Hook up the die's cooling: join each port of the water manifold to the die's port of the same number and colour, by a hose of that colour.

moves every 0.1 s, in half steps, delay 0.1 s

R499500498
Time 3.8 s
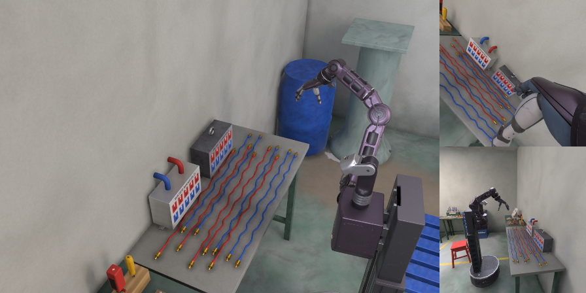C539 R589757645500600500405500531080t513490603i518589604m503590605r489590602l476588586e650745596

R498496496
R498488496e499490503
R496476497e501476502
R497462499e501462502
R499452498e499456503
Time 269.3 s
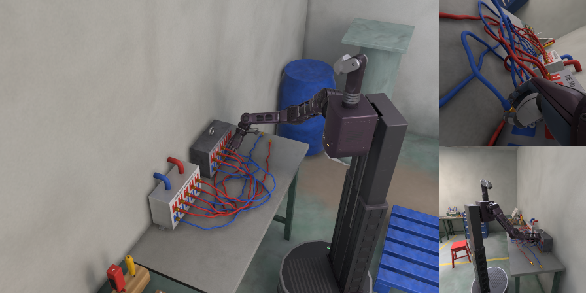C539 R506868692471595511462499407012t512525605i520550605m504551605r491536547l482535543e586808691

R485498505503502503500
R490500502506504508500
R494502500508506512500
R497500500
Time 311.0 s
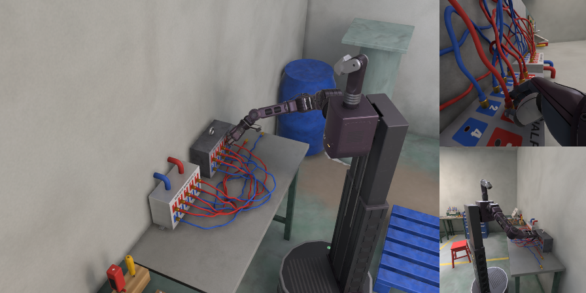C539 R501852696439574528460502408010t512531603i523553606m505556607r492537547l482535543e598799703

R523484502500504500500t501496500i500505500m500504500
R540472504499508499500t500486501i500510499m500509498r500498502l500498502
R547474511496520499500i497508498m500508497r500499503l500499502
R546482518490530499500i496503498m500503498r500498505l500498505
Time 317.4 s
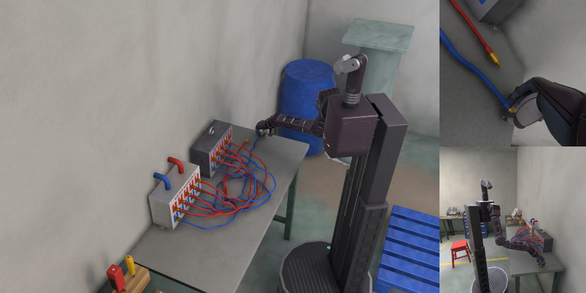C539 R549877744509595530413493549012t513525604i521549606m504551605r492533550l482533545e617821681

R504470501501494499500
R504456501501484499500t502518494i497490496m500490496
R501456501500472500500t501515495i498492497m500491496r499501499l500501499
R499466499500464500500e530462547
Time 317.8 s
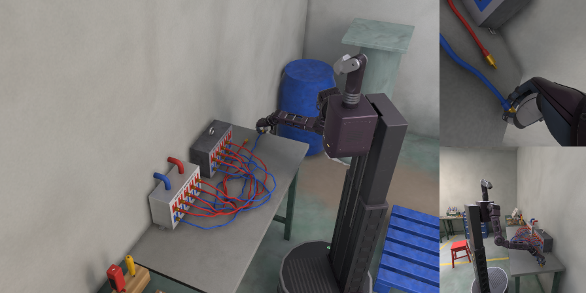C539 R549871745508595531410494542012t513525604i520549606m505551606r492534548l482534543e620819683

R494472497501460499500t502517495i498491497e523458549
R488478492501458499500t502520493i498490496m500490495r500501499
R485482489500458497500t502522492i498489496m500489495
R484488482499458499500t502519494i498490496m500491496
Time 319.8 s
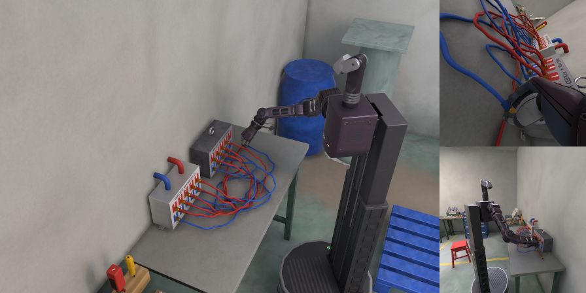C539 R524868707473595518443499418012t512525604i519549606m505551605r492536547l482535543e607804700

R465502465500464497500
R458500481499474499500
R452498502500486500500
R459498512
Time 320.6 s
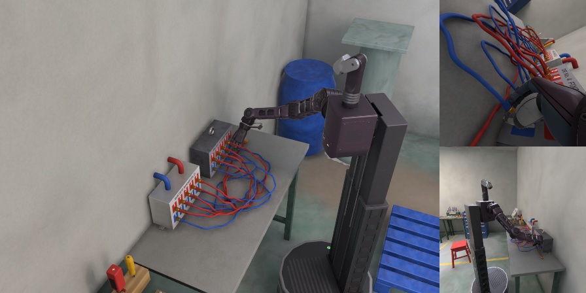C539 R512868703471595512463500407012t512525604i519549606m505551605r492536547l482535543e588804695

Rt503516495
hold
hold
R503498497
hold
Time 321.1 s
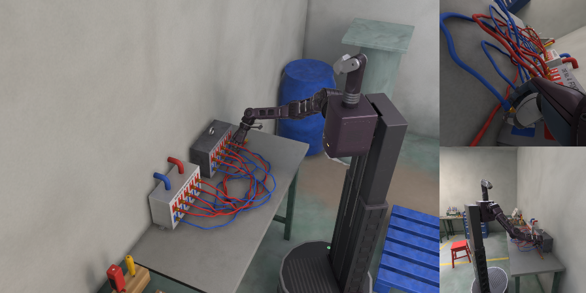C539 R512868704471595512462500407012t513525604i520549606m505551606r492536547l482535543e588804695

hold
hold
R492500503
R485500505
R482500505
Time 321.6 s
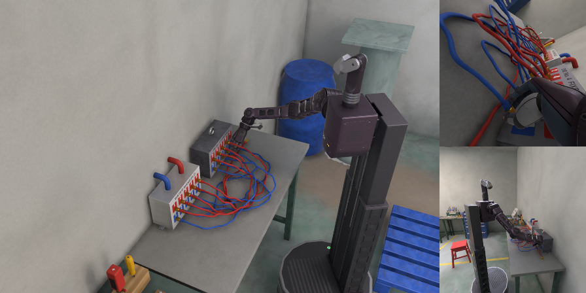C539 R511868704471595512462500407012t513525604i520549606m505551606r492536547l482535543e588804695

R485498502
R490498502
R494498500502502504500
R497498500505504510500
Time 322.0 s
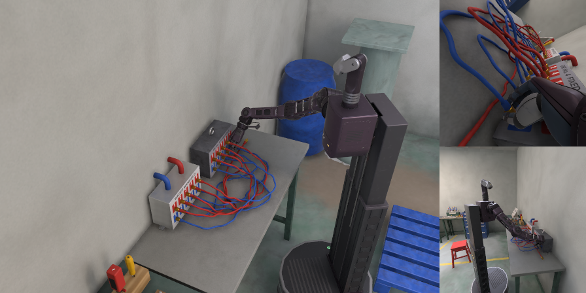C539 R509868705471595512462500407012t513525604i520549606m505551606r492536547l482535543e582803694

R497498500506504511500t502517495
R499498501506502508500
Rt502519493i498490496m500490495
Rt502521493i498489496m500489495
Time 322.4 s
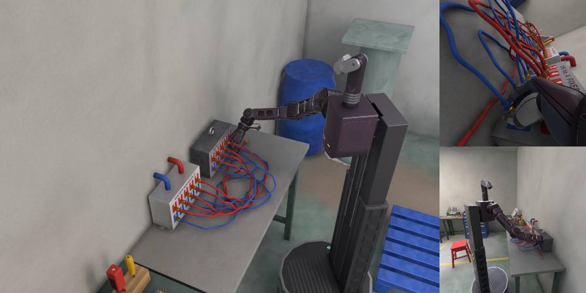C539 R508868705466593515461501408012t513525605i520549606m505551606r492536547l482535543e585805694

Rt502522492
hold
R497498500502502507500t504534484i496482492m499483491r500500501l500500501
R499498501508502518500t507546468i495474485m498475484
R497498503513500528500t508547465i494473484m497474483
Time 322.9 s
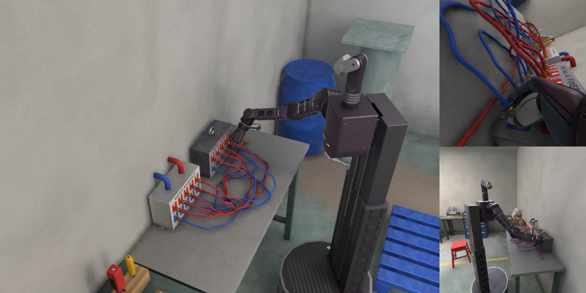C539 R508868705465592516461500408012t513526604i520549606m506551606r492536547l482535543e586805694

R496496504515500530500r500501499
R495496506516500533500l500500499
R493494507516502533500t508545466m497473482
R493494510514502526500
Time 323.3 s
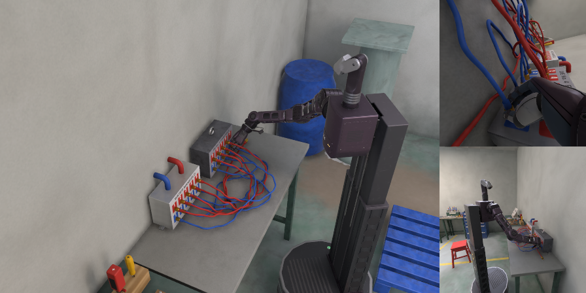C539 R508869706449583523461501408010t513528604i521549606m506552606r492536547l482535543e594809693

R489492515509502517500
R484490518t508544467m497471480
R480490522t507544466m497472481
R476492526
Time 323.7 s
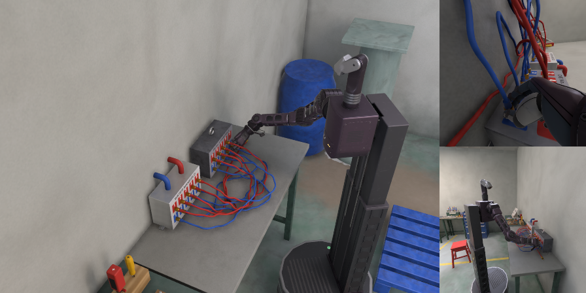C539 R508869706440575527461502408010t514529603i522550606m506552606r492536547l481535543e597811691

R474492531
R472492531
hold
Rt507540469
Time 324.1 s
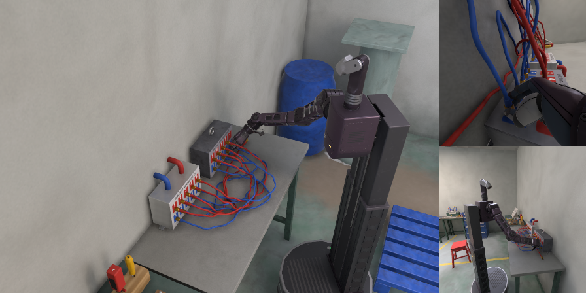C539 R507868707440576526462501407009t514532602i523553606m506555607r492536547l481535543e594811691

hold
hold
R492496509t503523488i494483494m499482492
R501496499t499500500i500499500m500499500
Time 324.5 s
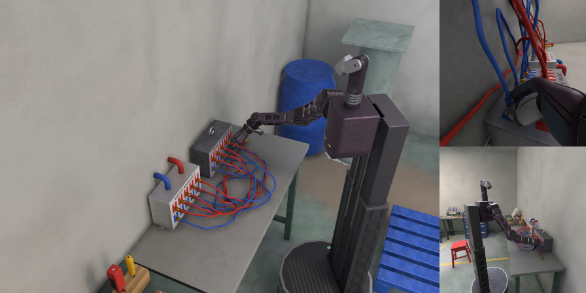C539 R506868708439575526462502408010t514533602i524554607m506557607r492536547l481535543e594811691

R504498496t500498500i500502500m500502500
R504496496t500496500i500504500m499503500
R514484497500504500500t500489501i499509499m499507499r500500501l500500501
R527470495497508500500t500486502i498509498m499507498r500498505l501499504
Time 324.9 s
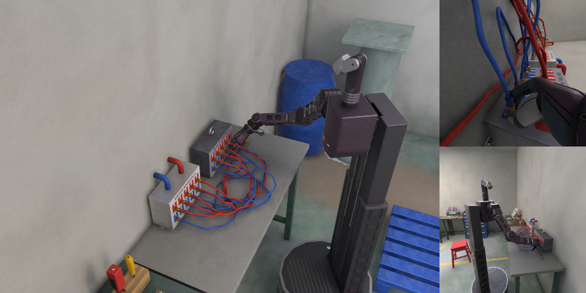C539 R507868708439574528460502408017t513530602i524558607m506561607r492536547l481535543e597811692

R530468497494520500500i496505498m500502498r500499503l500499503
R526476502490532499500i497500499m500498499r500498505l501498503
R520484505489538498500r500500503l500499503
R517486508489540498500t499499501l501500503
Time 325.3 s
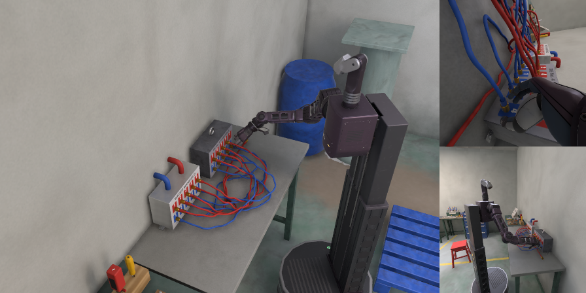C539 R512863708444576533447498415034t513517604i520564605m505564605r492534552l482533547e607810695

R517488511489540498500r500500502
R516490515487540499500
R516492518487540499500l500500501
R515494516489540498500r500499501
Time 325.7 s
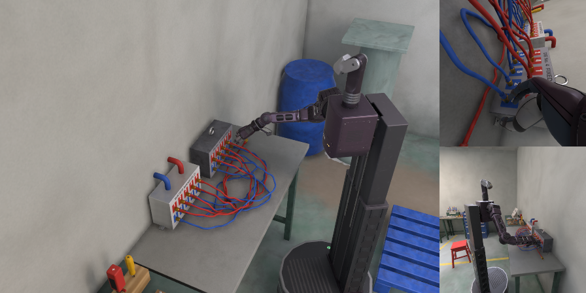C539 R516861711455580541426493433034t512516605i520563605m505563605r492534554l482533549e613810695

R513496518489540498500
R514498521489540498500
R512498522489540498500
R512500522490540499500
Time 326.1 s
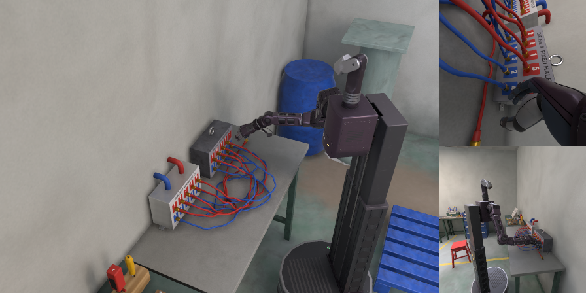C539 R519860716468584544411490456034t512516605i520563605m505563605r492533555l482533550e616814690

R512502522490540499500
R512504522489540498500
R509506522489540498500
R508506521489540498500
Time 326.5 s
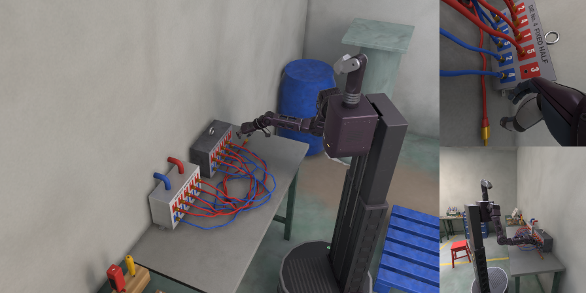C539 R522861721481588544402488482034t512516605i520563605m505563605r492533555l482533550e614820682

R508508521489540498500
R508510521489540498500
R506512520490540496500
R505512518490540496500
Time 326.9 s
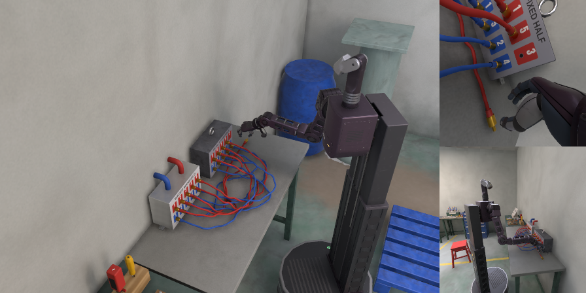C539 R524863725494591540401489510034t512516605i520563605m505563605r492533555l482533550e609824675

R503512514490540499500
R503514514490538499500
R502516510491530498500
R502514507494522497500
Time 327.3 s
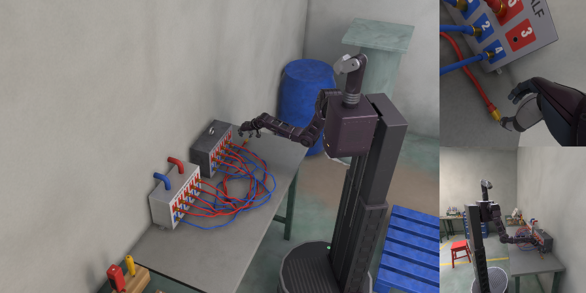C539 R525866728505594533407492536034t512516605i520563605m505563605r492533555l482533550e601826669

R500508503
R500502500500504500500
hold
hold
hold
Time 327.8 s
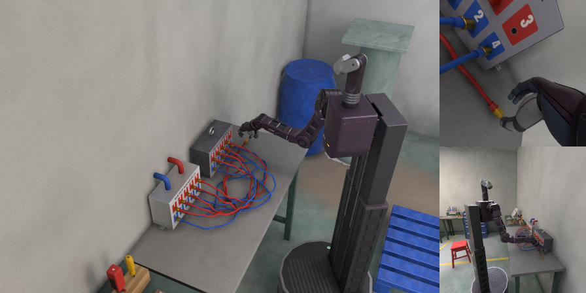C539 R525868729508595531410494543034t512516605i520563605m505563605r492533555l482533550e597826667

R497512492500502500500
R492526488
R494536492500502500500
R497536500500502500500
R502530504
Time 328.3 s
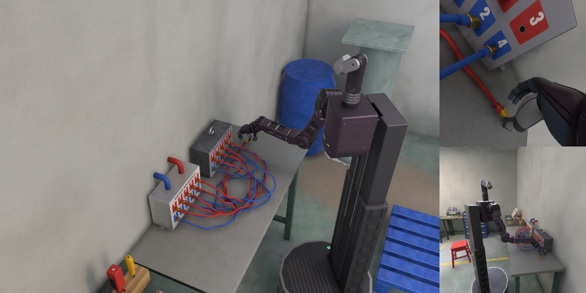C539 R525872728508595531410494544034t512516605i520563605m505563605r492533555l482533550e596826666

R502522504
hold
hold
R501500499
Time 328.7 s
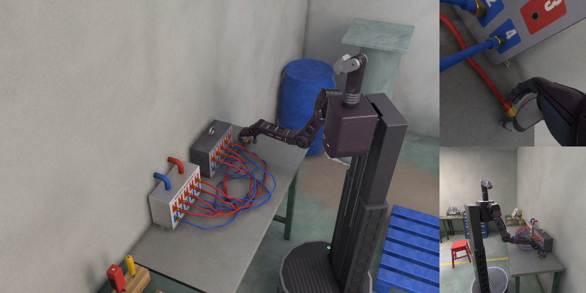C539 R525877729508595531411494544034t512516605i520563605m505563605r492533555l482533550e595826666

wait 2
Rt500506500i500496501m500495500
hold
Rt501506500i500495500m500494500
R500500500t501506500i500494500m500494500
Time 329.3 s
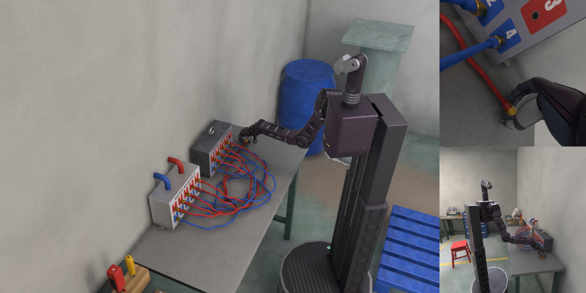C539 R525877729509595531411494544026t512521605i520560606m505558605r492533555l482533550e595826666

Ri500494500m500494500
Rt500506500i500494500m500494500
Ri500493500
Rt500501499i499493499m500500499
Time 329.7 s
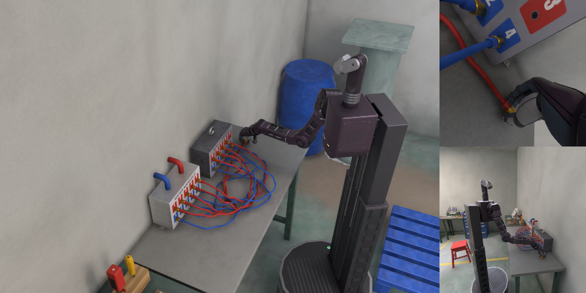C539 R525877729508595531411494544016t512524605i520554606m505553606r492533555l482533550e595826666

Ri499492499
Rt501507498i499496498m500496498
R503502497t501516496i499493498m500492498r500501499l500500499
Rt502523492i498490496m499489496r500500497l500500498
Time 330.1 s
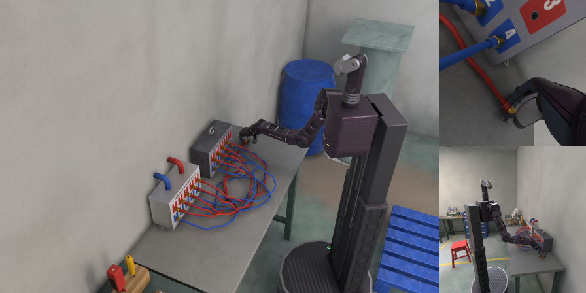C539 R524877729508595531411493544014t512525605i520551606m506552605r492533555l482533550e595826666

Rt502524491i498488495m499488495
Ri498487495r500500498l501500498
Rt502522492r500500498l501501498
Rr500500498
